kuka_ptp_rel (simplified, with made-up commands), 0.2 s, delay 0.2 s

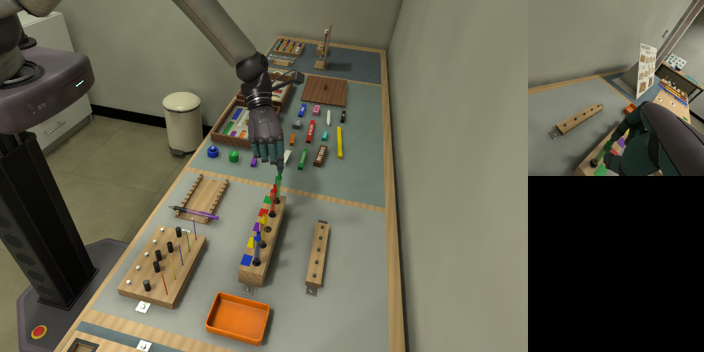R joints -23 60 -1 80 114 -54 -37, 653 85 155, 25 -12 -96, 35 -92 20, 9, tips 15 31 125, 15 65 126, 7 44 74, -10 40 66, -22 39 59. Torso joints 824. Base. Camera 752 -544 649, -16 75 -64, 97 25 5

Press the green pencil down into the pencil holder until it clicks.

PTP_REL {A1 0.01, A2 -0.06, A3 0.01, A4 0.03, A5 0.00, A6 -0.02, A7 -0.02}
GRIP(7.6)
